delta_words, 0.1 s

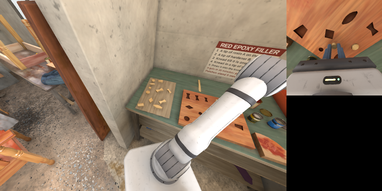R 623 552 410, -1 100 0, -48 -1 87, 19. Base. Camera 627, 0 73 68, 100 0 0

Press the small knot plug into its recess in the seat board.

R right 43 down 5 near 29 cw 5 close 9 B500500500
